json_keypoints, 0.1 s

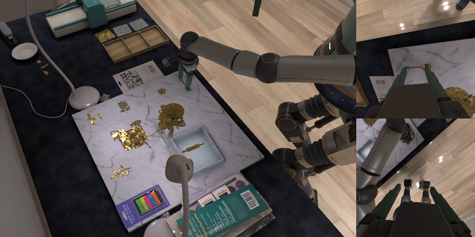R 408 44 1121, 0 0 -100, 0 -100 0, 80. L 626 100 779, 12 -13 -98, -66 73 -18, 49. Camera 411 968 1708, 16 -58 -80, -97 -26 -1
{"right": {"points": [408.2, 44.0, 1241.1, 408.2, 94.1, 1121.2, 408.2, -5.9, 1121.1]}, "left": {"points": [611.2, 116.3, 896.8, 602.9, 125.3, 772.6, 648.4, 75.4, 784.9]}}

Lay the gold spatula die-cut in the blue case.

{"left": {"points": [607.4, 114.8, 893.6, 596.0, 127.7, 769.9, 641.7, 77.4, 779.6]}}
